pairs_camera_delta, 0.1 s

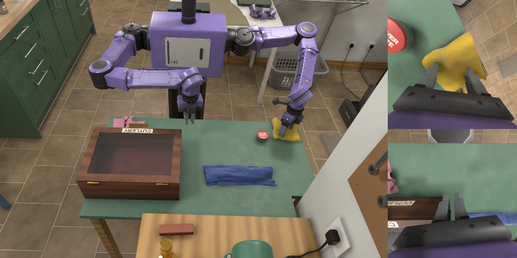R -19 -37 1134, -4 68 73, 98 -11 15, 15. L 427 4 1263, -4 68 73, 70 -50 50, 63. Base. Camera 931, 4 -68 -73

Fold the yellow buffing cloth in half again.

R: position x=-3 y=-1 z=+0 rotation rx=+0.0 ry=-0.3 rz=-0.4 | L: position x=-1 y=-2 z=-2 rotation rx=-0.3 ry=+0.3 rz=+0.6 grip=+1 | base forward=+0 left=+0 turn_left=+0.0
